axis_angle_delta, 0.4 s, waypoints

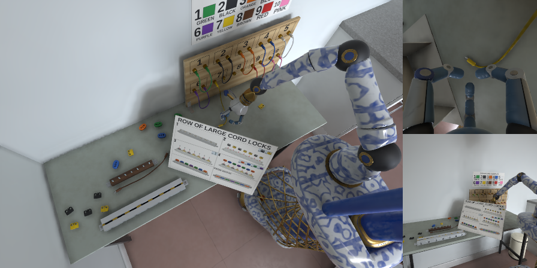R 469 340 64, -3 45 -89, 6 -89 -45, 25, tips 0 -21 133, 17 10 132, -18 10 132. Base. Camera 33 657 1016, 38 -16 -91, -30 -95 4

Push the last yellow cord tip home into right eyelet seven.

position: -0.1 0.5 -0.9; rotation: 0.93 0.04 -0.36 1.6; gripper: 2.5; thumb: 0.0 0.0 -0.1; index: -0.1 0.0 0.0; middle: 0.1 -0.1 -0.1
base: 0.0 0.0 0.0
